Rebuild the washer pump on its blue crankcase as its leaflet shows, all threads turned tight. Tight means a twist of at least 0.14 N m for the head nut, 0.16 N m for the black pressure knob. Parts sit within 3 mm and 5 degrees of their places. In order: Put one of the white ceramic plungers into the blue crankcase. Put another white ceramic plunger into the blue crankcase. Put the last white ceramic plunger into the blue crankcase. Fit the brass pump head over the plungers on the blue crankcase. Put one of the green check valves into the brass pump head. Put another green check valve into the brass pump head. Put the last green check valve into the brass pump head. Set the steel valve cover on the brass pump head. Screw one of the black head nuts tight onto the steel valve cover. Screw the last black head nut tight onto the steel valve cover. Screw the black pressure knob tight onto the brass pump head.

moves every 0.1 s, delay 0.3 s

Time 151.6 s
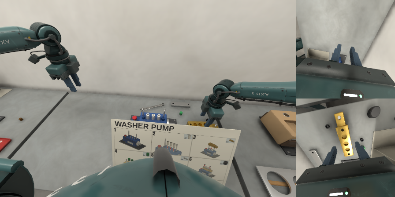C545 R574627333499600500497500400057e612535279 L419582347500600500512500599028e381520282 E506545

R500500500
hold
R500504500
R500510500
R500518500
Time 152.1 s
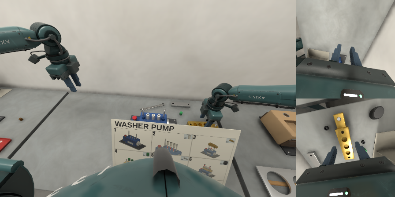C545 R574630333500600500497500400057e612538280 L419582347500600500512500599028e381520282 E506545

R500526500
R500527500
R500520500
R500511500
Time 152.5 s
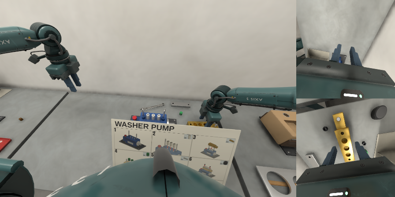C545 R574636333500600500497500400057e610542281 L419582347500600500512500599028e381520282 E506545

hold
R500501500
hold
R500500500
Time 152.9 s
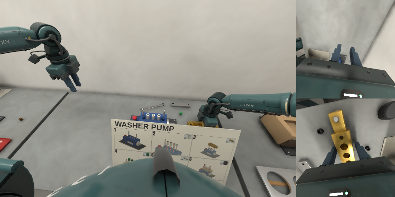C545 R574643333500600500497500400057e609545282 L419582347500600500512500599028e381520282 E506545

R500500500500500500460
R500500500500500500460
R500500500500500500460
R500500500500500500460
R500500500500500500460
R500500500500500500490
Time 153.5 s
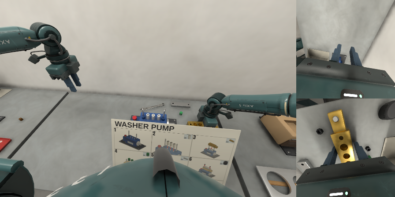C545 R574643333500600500497500400049e609545282 L419582347500600500512500599028e381520282 E506545

R500497500499500500490
R500493500499500500490
R500483500
R500468500
R498453503e509472494
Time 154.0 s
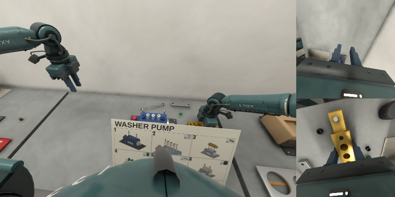C545 R574643333500600500497500400042e609545282 L419582347500600500512500599028e381520282 E506545

R498438503
R498435502
R499436501
R496440500
